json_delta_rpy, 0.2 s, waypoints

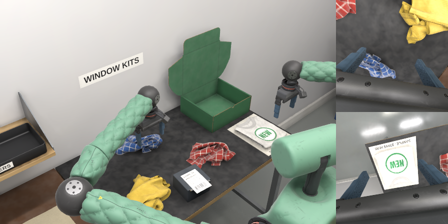R 475 -498 202, 0 0 -100, 0 100 0, 110. L 736 80 194, 0 0 -100, 0 100 0, 110. Base. Camera -253 798 1223, 62 -51 -59, -64 -76 -2

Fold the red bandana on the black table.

{"right": {"position": {"x": -0.1, "y": 0.8, "z": 0.5}, "rotation": {"roll": -0.1, "pitch": -0.1, "yaw": 0.0}}, "left": {"position": {"x": -0.2, "y": 1.0, "z": -0.1}, "rotation": {"roll": -0.1, "pitch": -0.1, "yaw": 0.0}}, "base": {"forward": 12.5, "left": 12.7, "turn_left": -1.2}}
